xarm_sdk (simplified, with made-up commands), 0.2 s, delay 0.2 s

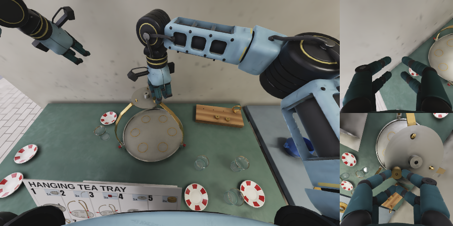R 467 37 300, -1 0 -100, 91 42 -1, 16, tips 18 -16 131, 19 17 131, -19 4 127, -19 -6 128. L 579 327 409, 64 0 -77, -54 -71 -45, 21, tips 19 18 131, 19 -18 131, -19 -18 131, -19 18 131. Base. Head 0 52. Camera 129 1 635, 61 0 -79, 0 -100 0
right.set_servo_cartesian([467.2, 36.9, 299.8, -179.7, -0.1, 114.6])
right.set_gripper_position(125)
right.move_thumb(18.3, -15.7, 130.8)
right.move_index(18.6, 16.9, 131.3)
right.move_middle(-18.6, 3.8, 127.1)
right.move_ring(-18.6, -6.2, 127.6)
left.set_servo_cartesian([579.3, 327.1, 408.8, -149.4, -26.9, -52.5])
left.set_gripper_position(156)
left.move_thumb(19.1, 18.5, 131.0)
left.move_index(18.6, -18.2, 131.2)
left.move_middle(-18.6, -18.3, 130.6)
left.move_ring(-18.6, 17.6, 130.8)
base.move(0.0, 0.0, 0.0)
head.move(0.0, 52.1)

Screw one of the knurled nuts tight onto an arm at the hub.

right.set_servo_cartesian([465.5, 36.1, 300.2, -179.6, 0.0, 109.6])
right.set_gripper_position(10)
right.move_thumb(18.5, 8.3, 118.9)
right.move_index(18.6, -18.2, 110.3)
right.move_middle(-18.6, -18.3, 113.0)
right.move_ring(-18.6, 15.8, 113.5)
left.set_servo_cartesian([579.3, 327.4, 408.7, -149.4, -26.8, -52.5])
left.set_gripper_position(157)
left.move_thumb(19.1, 18.6, 131.1)
left.move_index(18.6, -18.9, 131.3)
left.move_middle(-18.6, -18.9, 130.6)
left.move_ring(-18.6, 17.6, 130.9)
base.move(-0.1, 0.0, 0.0)
